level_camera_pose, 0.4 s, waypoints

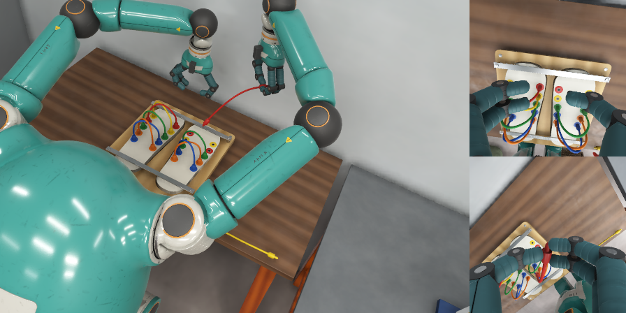R 187 701 827, 7 100 -7, 42 -9 -91, 5, tips 0 -14 129, 12 9 131, -12 9 131. L 3 825 924, -4 100 3, 93 5 -38, 42, tips 0 30 130, 12 -29 131, -12 -29 131. Base. Camera 1752, 12 76 64, 99 -15 0
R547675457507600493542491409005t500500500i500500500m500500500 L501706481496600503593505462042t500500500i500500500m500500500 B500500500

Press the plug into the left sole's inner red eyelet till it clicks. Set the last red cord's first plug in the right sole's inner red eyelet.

R538676452508599490487492401000t500506497i500495498m500494497 L502707482491599508598507516043i500501500 B501499500
